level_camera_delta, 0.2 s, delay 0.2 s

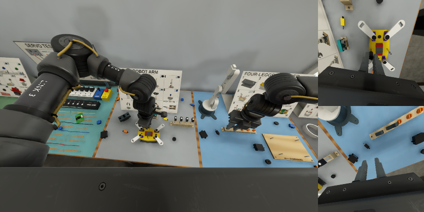R 393 534 233, 0 100 0, 95 0 -32, 23. L -59 558 260, 0 100 0, -34 0 -94, 13. Base. Head 0 55. Camera 1478, 0 82 57, 100 0 0

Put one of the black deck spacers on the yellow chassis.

R500500500 L500523500500500500487 B500500500
